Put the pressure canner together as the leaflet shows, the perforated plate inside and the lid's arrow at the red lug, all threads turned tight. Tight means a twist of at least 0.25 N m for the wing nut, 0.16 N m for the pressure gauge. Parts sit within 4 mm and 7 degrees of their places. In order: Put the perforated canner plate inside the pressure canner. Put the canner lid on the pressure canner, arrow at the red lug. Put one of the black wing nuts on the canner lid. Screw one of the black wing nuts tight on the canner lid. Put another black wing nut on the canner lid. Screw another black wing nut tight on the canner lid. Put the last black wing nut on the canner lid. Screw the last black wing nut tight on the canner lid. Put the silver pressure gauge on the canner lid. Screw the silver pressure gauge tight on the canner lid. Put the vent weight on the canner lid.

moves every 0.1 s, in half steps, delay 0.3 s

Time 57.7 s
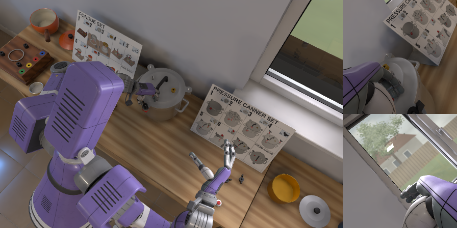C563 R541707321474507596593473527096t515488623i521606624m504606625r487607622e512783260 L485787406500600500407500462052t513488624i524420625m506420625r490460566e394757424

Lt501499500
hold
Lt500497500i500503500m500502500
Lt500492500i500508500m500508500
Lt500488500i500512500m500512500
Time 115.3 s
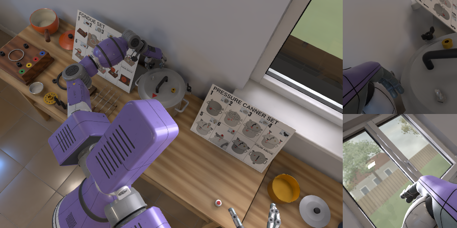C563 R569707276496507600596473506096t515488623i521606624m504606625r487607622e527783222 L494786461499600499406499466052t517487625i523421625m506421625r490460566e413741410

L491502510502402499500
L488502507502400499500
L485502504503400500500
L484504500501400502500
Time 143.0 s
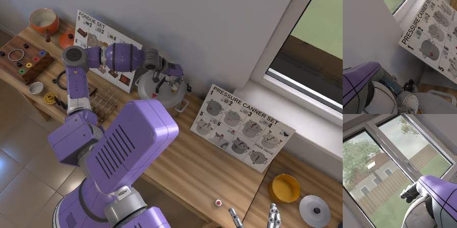C563 R569707275496507600596473506096t515488623i521606624m504606625r487607622e527783223 L517773427501600501402501480012t525468624i523435626m506446623r490457556e419719413

L500500500500502500500t489484494i500514496
L500500500500496500500t494494498i500505499
L498500501500490500500t500501500i500499500e500492500
L498500501498492501500t500501500m500499500
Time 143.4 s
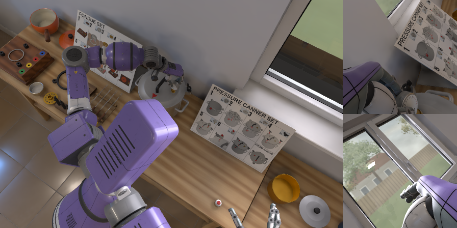C563 R569707275496507600596473506096t515488623i521606624m504606625r487607622e527783223 L517773427500600500402500481013t525468624i522435626m506445623r490457556e419719414

L500498500t499502500i500498500m500498500
L500500500500500500500t499502500i500497500m500497500
Lt498505500i500495500m500493501r500500501
Lt493511500i501492499m500486501r500501505
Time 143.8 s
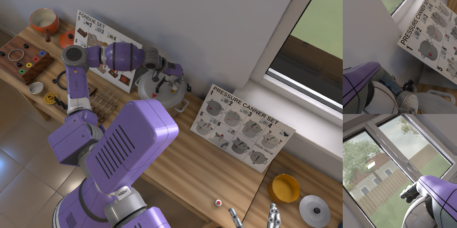C563 R569707275496507600596473506096t515488623i521606624m504606625r487607622e527783222 L517773427500600500403500476017t526470624i522432626m506444623r490457556e419718413

Lt492512500i501492499m500484502r500503506
Lt493508500i501495499m500488501r500502507
Lt496503500i501499500r500501505
Lt497501500m500497500r500500504
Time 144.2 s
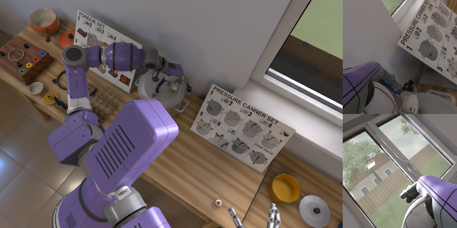C563 R569707275496507600596473506096t515488623i521606624m504606625r487607622e527783222 L517773427500600500403500476040t519481624i523424626m506428625r490459561e419718413

L500488500
L500472500t499500500
L502452496
L504438489497500500500
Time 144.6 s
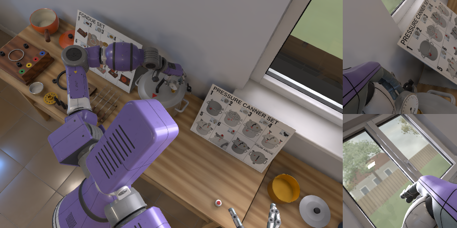C563 R569707275496507600596473506096t515488623i521606624m504606625r487607622e527783222 L517772427500600500403500476044t515483624i523424626m506424625r490460566e419717413

L518448462493502495500
L532476426489504486500
L542504397484504474500
L544522390478502464500e493514501
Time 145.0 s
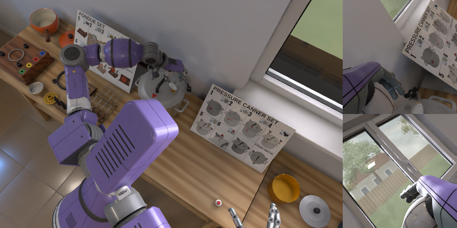C563 R569706275496507600596473506096t515488623i521606624m504606625r487607622e527783223 L518761424502600498403501476044t515483624i523424626m506424625r490460566e419715413

L545536388470500460500e496518501
L546544389464500460500
L547546391462502469500
L547548391462506482500
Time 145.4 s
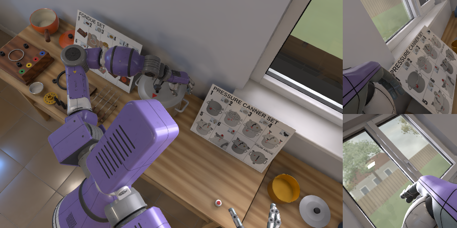C563 R569707275496507600596473506096t515488623i521606624m504606625r487607622e528784222 L530766398527594480405522476044t515483624i523424626m506424625r490460566e419718414

L549550389464508494500
L551552390468510503500
L551554393474510506500e594544500
L550554391480510507500
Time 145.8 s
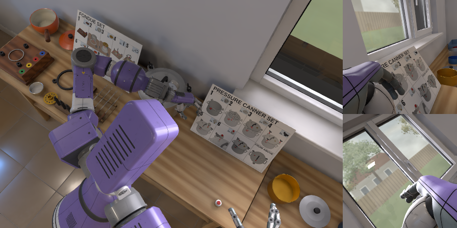C563 R569707276496507600596473506096t515488623i521606624m504606625r487607622e528783222 L538774378535584459407526473044t515483624i523424626m506424625r490460566e430725415

L550554394484512508500
L550556394488512510500
L551558393490514513500
L548560395492514515500e608530457
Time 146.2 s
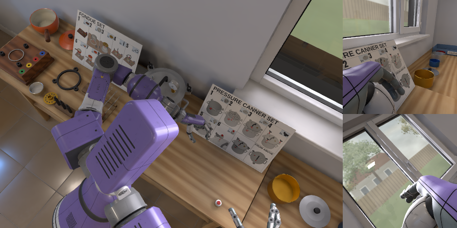C563 R569707276496507600596473506096t515488623i521606624m504606625r487607622e527783222 L548785355527578444404516477044t515483624i523424626m506424625r490460566e450735414

L550562394492516512500e608524449
L548562398491516510500e601528440
L547566396489514509500e590538430
L545568398489512506500e581544422
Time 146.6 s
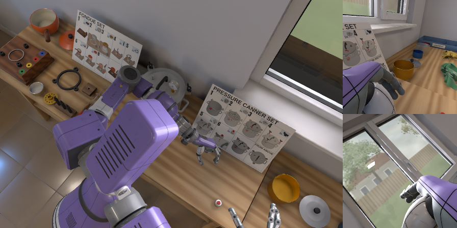C563 R569707276496507600596473506096t515488623i521606624m504606625r487607622e527783222 L558797332513576436401506487044t515483624i523424626m506424625r490460566e472742405

L540570407487508503500e565550422
L533570421487506500500
L524560444492502499500
L513544466496500498500
